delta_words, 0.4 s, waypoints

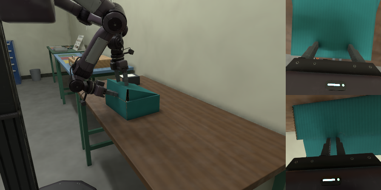R -150 330 972, 79 40 46, -51 1 86, 15. L -113 277 1021, 12 99 8, 55 0 -84, 85. Base. Camera 446, 0 33 94, 100 0 0

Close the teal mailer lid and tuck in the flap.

R up 1 tipaway 0 L left 3 down 5 near 2 tipaway 0 B500500500
